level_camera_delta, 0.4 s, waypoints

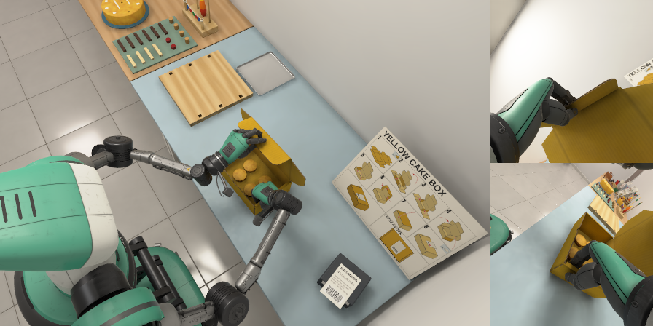R 49 1144 465, 1 100 0, -61 0 80, 3, tips 13 38 124, 18 56 125, 4 56 125, -10 42 56, -22 41 51. L 46 953 611, 74 41 54, -32 91 -25, 0, tips 15 -40 123, 24 -52 126, 3 -53 124, -10 -41 59, -21 -40 54. Base. Camera 1965, 0 88 48, 100 1 0

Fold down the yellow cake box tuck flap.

R502501501500500500497t506533483i501481491m501485491r500500500l501499500 L503508504499500502500t505468482i494520491m502515492r499498497l500499498 B500500500
